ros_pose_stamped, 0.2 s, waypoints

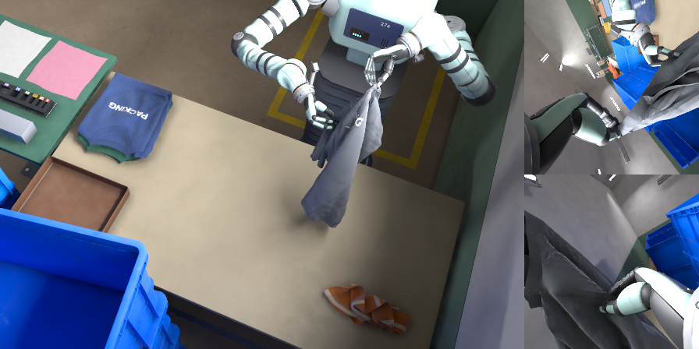R 521 15 1398, -2 98 -17, 100 2 0, 0, tips 13 31 106, 18 43 106, 5 42 107. L 514 79 1602, 93 10 -34, -10 99 0, 0, tips 11 -33 104, 18 -37 104, 7 -42 105. Base. Camera 1418 100 2671, -45 -15 -88, -39 92 5
right_pose: {position: {x: 0.5207, y: 0.0145, z: 1.3984}, orientation: {x: -0.537, y: -0.546, z: -0.450, w: 0.460}}
right_gripper: {position: 0.0000}
right_thumb: {thumb_x: 0.0132, thumb_y: 0.0306, thumb_z: 0.1062}
right_index: {index_x: 0.0182, index_y: 0.0427, index_z: 0.1057}
right_middle: {middle_x: 0.0048, middle_y: 0.0423, middle_z: 0.1072}
left_pose: {position: {x: 0.5136, y: 0.0789, z: 1.6024}, orientation: {x: -0.042, y: 0.818, z: 0.030, w: 0.573}}
left_gripper: {position: 0.0000}
left_thumb: {thumb_x: 0.0110, thumb_y: -0.0335, thumb_z: 0.1041}
left_index: {index_x: 0.0175, index_y: -0.0371, index_z: 0.1037}
left_middle: {middle_x: 0.0070, middle_y: -0.0416, middle_z: 0.1051}
base: {forward: 0.0000, left: 0.0000, turn_left: 0.000}

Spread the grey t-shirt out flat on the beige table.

right_pose: {position: {x: 0.5205, y: 0.0144, z: 1.3984}, orientation: {x: -0.536, y: -0.546, z: -0.450, w: 0.460}}
right_gripper: {position: 0.0003}
right_thumb: {thumb_x: 0.0167, thumb_y: 0.0669, thumb_z: 0.0883}
right_index: {index_x: 0.0151, index_y: 0.0208, index_z: 0.0944}
right_middle: {middle_x: 0.0050, middle_y: 0.0278, middle_z: 0.0991}
left_pose: {position: {x: 0.5135, y: 0.0789, z: 1.6026}, orientation: {x: -0.042, y: 0.818, z: 0.030, w: 0.574}}
left_thumb: {thumb_x: 0.0167, thumb_y: -0.0623, thumb_z: 0.0889}
left_index: {index_x: 0.0147, index_y: -0.0213, index_z: 0.0939}
left_middle: {middle_x: 0.0037, middle_y: -0.0317, middle_z: 0.0994}
base: {forward: 0.0001, left: 0.0002, turn_left: 0.000}
